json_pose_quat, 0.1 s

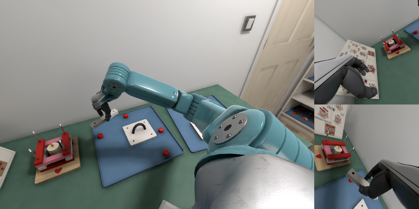R 527 -350 160, -1 1 -100, 99 -12 -1, 8, tips 15 31 124, 16 62 125, 6 45 63. L 483 69 225, 0 1 -100, -99 16 0, 50, tips 15 -14 124, 21 -79 125, 4 -79 125. Base. Head -59 37. Camera 120 -74 559, 41 -68 -60, -86 -52 0
{"right": {"position": [0.527, -0.350, 0.160], "rotation": [0.005, -0.750, -0.662, -0.001], "gripper": 0.008, "thumb": [0.015, 0.031, 0.124], "index": [0.016, 0.062, 0.125], "middle": [0.006, 0.045, 0.063]}, "left": {"position": [0.483, 0.069, 0.225], "rotation": [0.001, -0.650, 0.760, 0.002], "gripper": 0.050, "thumb": [0.015, -0.014, 0.124], "index": [0.021, -0.079, 0.125], "middle": [0.004, -0.079, 0.125]}, "base": [0.000, 0.000, 0.000], "head": [-1.028, 0.649]}

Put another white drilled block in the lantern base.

{"right": {"position": [0.570, -0.315, 0.163], "rotation": [0.001, -0.797, -0.604, 0.000], "gripper": 0.000, "thumb": [0.017, 0.046, 0.119], "index": [0.018, 0.049, 0.121]}, "left": {"rotation": [0.001, -0.649, 0.760, 0.002], "index": [0.021, -0.080, 0.125]}, "head": [-1.025, 0.649]}
